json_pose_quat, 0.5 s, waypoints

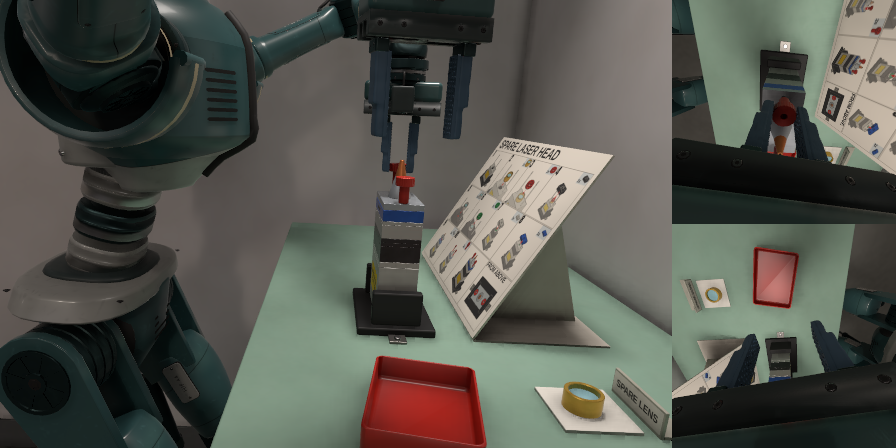R 352 -247 294, 1 0 -100, -99 -17 -1, 60. L 376 42 227, 1 -1 -100, 99 -12 1, 25. Base. Camera 276 -717 304, 1 97 -22, 100 0 5
{"right": {"position": [0.352, -0.247, 0.294], "rotation": [0.005, -0.764, 0.645, -0.002], "gripper": 0.060}, "left": {"position": [0.376, 0.042, 0.227], "rotation": [0.006, 0.749, 0.662, 0.001], "gripper": 0.025}, "base": [0.000, 0.000, 0.000]}

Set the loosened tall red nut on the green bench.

{"right": {"position": [0.352, -0.247, 0.293], "gripper": 0.056}, "left": {"position": [0.362, 0.069, 0.249], "rotation": [0.006, 0.782, 0.623, 0.001], "gripper": 0.015}, "base": [-0.001, 0.000, 0.000]}
